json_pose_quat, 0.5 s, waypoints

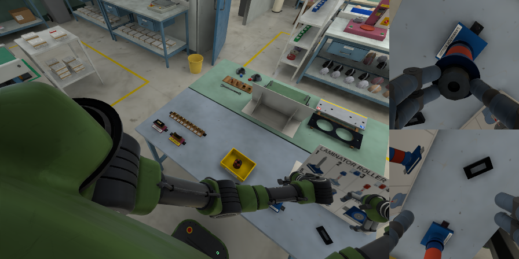R 549 -435 1081, 0 0 -100, -86 -51 0, 86, tips 0 -52 146, 12 51 147, -12 51 147. L 510 -207 1025, -8 -4 -100, 90 42 -9, 29, tips 0 25 145, 12 -22 147, -12 -21 147. Base. Camera 95 38 1826, 48 33 -81, 56 -83 0
{"right": {"position": [0.549, -0.435, 1.081], "rotation": [0.002, -0.868, 0.496, 0.001], "gripper": 0.086, "thumb": [0.000, -0.052, 0.146], "index": [0.012, 0.051, 0.147], "middle": [-0.012, 0.051, 0.147]}, "left": {"position": [0.510, -0.207, 1.025], "rotation": [0.024, -0.536, -0.843, 0.040], "gripper": 0.029, "thumb": [0.000, 0.025, 0.145], "index": [0.012, -0.022, 0.147], "middle": [-0.012, -0.021, 0.147]}, "base": [0.000, 0.000, 0.000]}

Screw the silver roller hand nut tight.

{"right": {"thumb": [0.000, -0.051, 0.146], "middle": [-0.012, 0.052, 0.147]}, "left": {"position": [0.494, -0.153, 1.074], "rotation": [0.012, -0.537, -0.843, 0.025], "gripper": 0.070, "thumb": [0.000, 0.044, 0.145], "index": [0.012, -0.043, 0.147], "middle": [-0.012, -0.043, 0.147]}}
